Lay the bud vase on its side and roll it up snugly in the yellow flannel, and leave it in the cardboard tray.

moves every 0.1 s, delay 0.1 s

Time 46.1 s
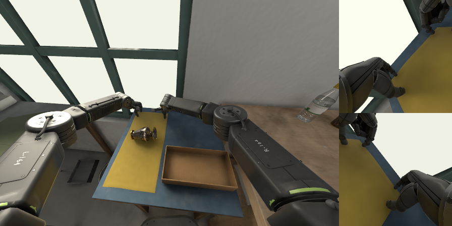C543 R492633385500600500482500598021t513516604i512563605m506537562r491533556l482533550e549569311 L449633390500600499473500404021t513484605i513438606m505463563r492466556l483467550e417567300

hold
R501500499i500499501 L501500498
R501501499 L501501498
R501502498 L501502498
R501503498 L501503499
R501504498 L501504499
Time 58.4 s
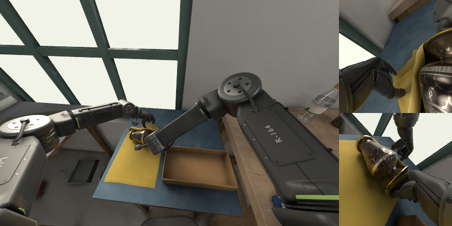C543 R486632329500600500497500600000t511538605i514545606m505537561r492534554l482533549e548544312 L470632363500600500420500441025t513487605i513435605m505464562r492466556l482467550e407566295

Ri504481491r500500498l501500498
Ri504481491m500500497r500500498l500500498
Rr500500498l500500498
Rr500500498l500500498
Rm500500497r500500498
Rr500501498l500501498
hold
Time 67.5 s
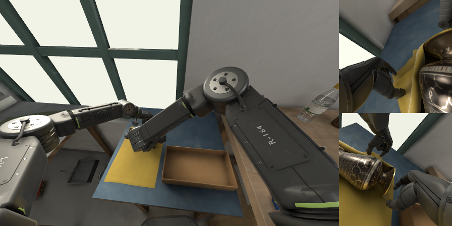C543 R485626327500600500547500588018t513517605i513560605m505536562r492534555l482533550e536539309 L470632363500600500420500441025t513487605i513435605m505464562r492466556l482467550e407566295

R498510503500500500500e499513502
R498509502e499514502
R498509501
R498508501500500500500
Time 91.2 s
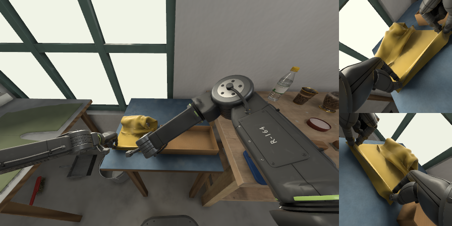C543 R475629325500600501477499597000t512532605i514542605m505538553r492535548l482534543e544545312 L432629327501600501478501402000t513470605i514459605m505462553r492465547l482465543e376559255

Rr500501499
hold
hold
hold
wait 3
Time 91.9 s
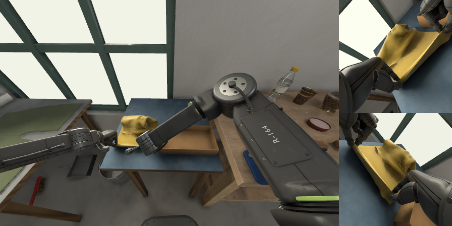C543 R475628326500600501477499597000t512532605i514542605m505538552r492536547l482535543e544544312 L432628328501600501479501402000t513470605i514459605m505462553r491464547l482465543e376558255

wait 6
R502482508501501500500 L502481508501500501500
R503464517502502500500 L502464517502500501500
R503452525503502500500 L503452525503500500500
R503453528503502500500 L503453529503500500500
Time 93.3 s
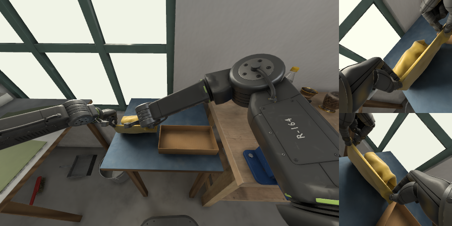C543 R476606344500600506480495598000t512532605i514542605m505538552r492536547l482535543e549533310 L433606345500600506479506402000t513470605i514459605m505462553r491464547l482465543e378552262

R504496553505502500500 L504496552505499500500
R504508552506503501500 L504508552506499500500
R503521548506503501500 L503521548507499500500
R504529544507504501500e488538506 L503529544507499500500e522514531
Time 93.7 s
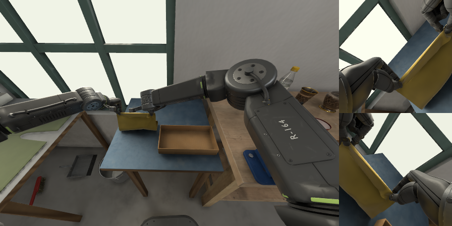C543 R476605363500599510483490598000t512532605i514542605m505538552r492536547l482535543e548535310 L434605364501599510480510403000t513470605i514459605m505462553r491464547l482465543e385551274

R503530539507503500500e485540505 L502530539507499500500e522515528
R503527536507503500500e486542503 L502527535506499500500
R503523533506503500500 L502523532506499500500
R503521530506503501500 L502522530505499500500
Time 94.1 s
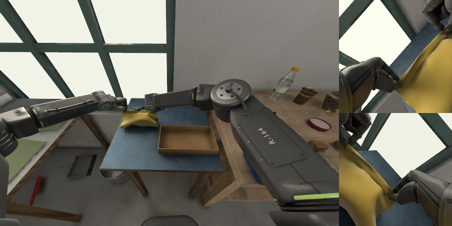C543 R477615377501599517487483598000t512532605i514542605m505538552r492536547l482535543e543548312 L434615379501599517481517403000t513470605i514459605m505462553r491464547l482465543e393555284

R503520527505502501500e487542497 L502521527505499500500
R502519522504502501500e488542495 L502519523
R503515514 L502512514503500500500
L501506506
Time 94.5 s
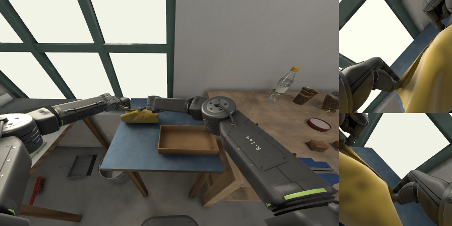C543 R477622387501598521490479597000t512532605i514542605m505538552r492536547l482535543e539561311 L435622389501598521482521404000t513470605i514459605m505462553r491464547l482465543e401561291

L500501500
L500500498
hold
hold
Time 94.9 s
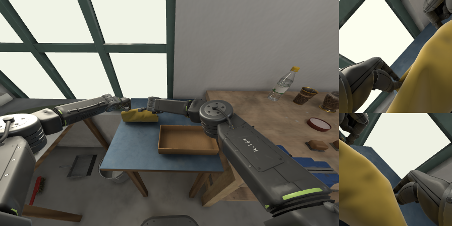C543 R477623388501597522491478597000t512532605i514542605m505538552r492536547l482535543e537564310 L435623390502597523482523404000t513470605i514459605m505462553r491464547l482465543e402562292

hold
R501499499 L501500499i504519491
R501500500t502514494i502488494m500500502r500500501l500500501e497507498 L501500500t501485494i502512494m500500502r500500501l500500501
Rt501502498i500502499m500499506r500499503l500499503e496509499 L501500500t500497498i500498499m500501506r500502505l500501502
R502501500t500492499i498512500r500498507l501498506 L501500500t500506499i498486500m500500507l500501504
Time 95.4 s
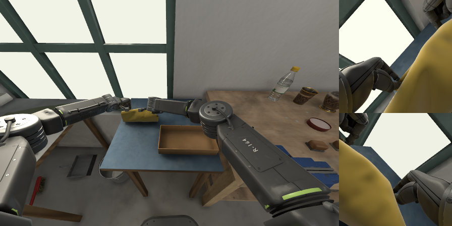C543 R477624389501597522491478597000t513532605i516543605m505538554r492536547l482535543e537565310 L435624391501597523482523404000t513470605i516459605m505462554r491464547l482465543e402562292

R501500500t500489500i497514500m500500505r500499504l500499504 L502501500t499509500i496485500m500500505r500501507l500501504
R501500500t500489501i497513500m500500505e497508498 L502501501i497486500m500500505
R501500500t500495500i499506500m500499503r500500502l500500501e497510498 Li499494500
R502500500t500499500i499501500m500500502e498510498 L501499501t500501500i500499500m500500501l500500501
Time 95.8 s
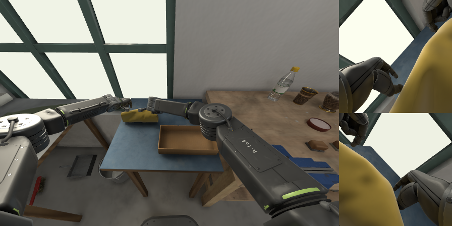C543 R477624389501598522491478597012t513522604i513557605m505537561r492534552l482534548e537567310 L435624391501597523482523404012t512478604i512443605m505463561r491466555l481466547e403563293

R502501500m500500501l500500501 L500494502m500500501l501500501
R502499501r500500502l500500501 L498487503l501500501
R502494502 L496481504
R503487503l501499501 L491477502l500500501
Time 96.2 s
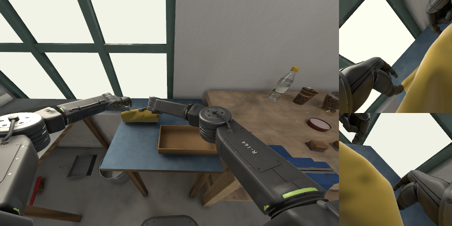C543 R478625390501598522491478597012t513522604i512557605m505536562r492534555l482533549e537569309 L434622392501597523482522404012t513478604i513443605m505463563r491466555l482466548e404562293

R504482503 L480474496
R504478502 L468473489
R499474495 L458471484m500500499
R494469486 L454471481e474487477
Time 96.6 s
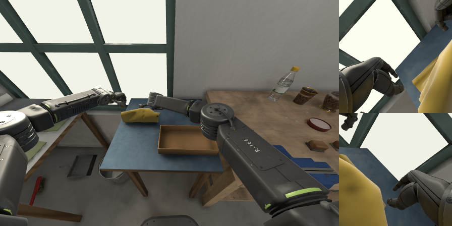C543 R478618391501597522491478597012t513522604i512557605m505536562r492534556l482532550e538566310 L426613391501597523482523404012t513478604i513443605m505463563r491466555l482466549e400558290

R489465479 L453471479
R487465476 L456473480
R491475482 L470481486
hold
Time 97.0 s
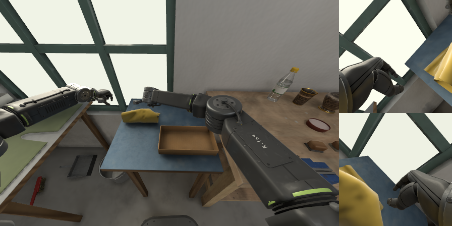C543 R474607385501597523491477597012t513522604i512557605m505536562r492534556l482532550e541560311 L409604385501597523482523404012t513478604i513443605m505463562r491466555l482466549e390555281

R500496497 L498498498
hold
hold
hold
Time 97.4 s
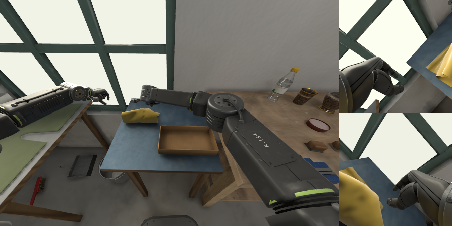C543 R474606383501597522491478597012t513522604i512557605m505536562r492534556l482532550e541558311 L407603384501597523482523404012t513478604i513443605m505463562r491466555l482466549e388554279

hold
R501499498 L501498498
hold
R501499498 L501498498
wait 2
Rt500499501i500503501m500500501
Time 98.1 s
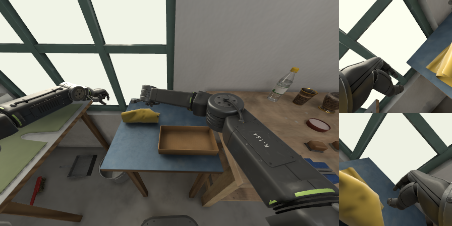C543 R474606383501597522491478597012t513522604i512557605m505536562r492534556l482532550e541558312 L407603384501597523482523404012t513478604i513443605m505463562r491466555l482466549e388554279

Rt500487502i500517500m499502508r500500503l500500501
Rt500467498i501533496m498523530r498508525l500500512
Rt499457490i503542488m497555533r496537540l497517534
Rt499461484i503535485m499568518r496569529l493552533
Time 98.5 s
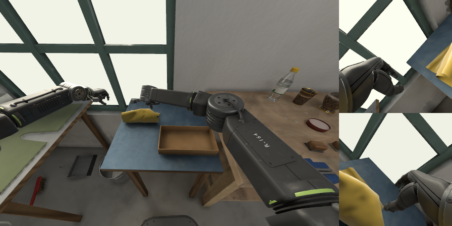C543 R474606383501597522491478597050t512501606i513581604m504546584r491535571l483531557e541558312 L407603384501597523482523404012t513478604i513443605m505463562r491466555l482466549e388554279

Ri504522487m500550500r498565510l490570508
Rt501489491i503510493m501524494r502537495l494554489
Rt501494495m500510495r502517492l499524485
Rt501498497r501508495l501508492
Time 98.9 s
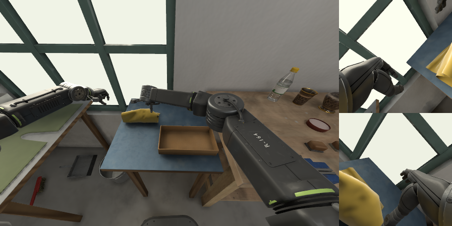C543 R474606383501597522491478597081t512470591i517610590m503607593r489604592l473600576e541558312 L407603384501597523482523404012t513478604i513443605m505463562r491466555l482466549e388554279

R495504496498501500500t500504504i500495504m500497503r500500501l502500500
R484512491494504501500t500504504
R476520487491505502500t500504504i500495504
R476524487491506502500t500501500i500499500m500500499
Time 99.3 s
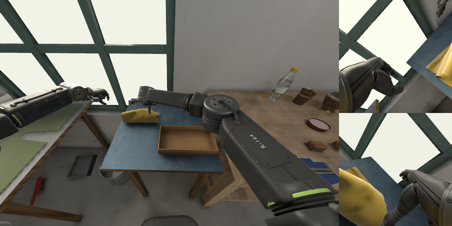C543 R470608382501598518493482598081t513472593i517606593m503606595r489606592l475602574e538559311 L407603384501597523482523404012t513478604i513443605m505463562r491466555l482466549e388554279

R483528490494504501500t500506503i500498501m500499500
R492530494497502501500t500501500i500501499m500501500
R498531497t500502501i500498502m500498502
R501528498t500506503i500495503m500496502
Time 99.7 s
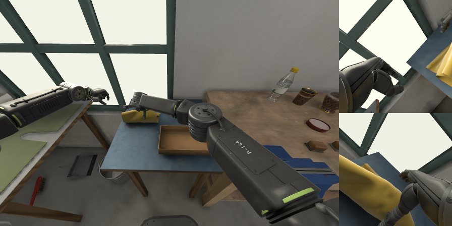C543 R464619379500599510498490599081t513476594i517605594m503606595r489605592l475601574e528564307 L407603384501597523482523404012t513478604i513443605m505463562r491466555l482466549e389554279

R501525498t500498499i500500501m500499500
R501523498t500500501i500501499m500499500
R501517498t500504503i500498501m500499501
R501509499t500498499i500501500m500501500
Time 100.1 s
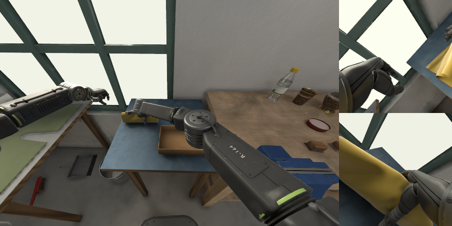C543 R464629378500599510498490599081t513477596i517603595m503604596r489605592l475601574e525570305 L407603384501597523482523404012t513478604i513443605m505463562r491466555l482466549e388554279

R502502499
hold
hold
hold
hold
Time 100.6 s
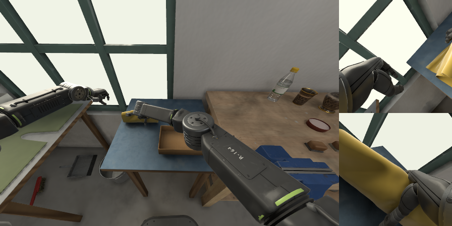C543 R464630379500599510498490599081t513475594i517604595m503604596r489605592l475601574e524571305 L407603384501597523482523404012t513478604i513443605m505463562r491466555l482466549e388554279

R502499498
hold
hold
R502499499
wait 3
Rt500504503i500492505m500495504r500495504l501495505
Rt500511506i500487508m500490507r500490507l501490509
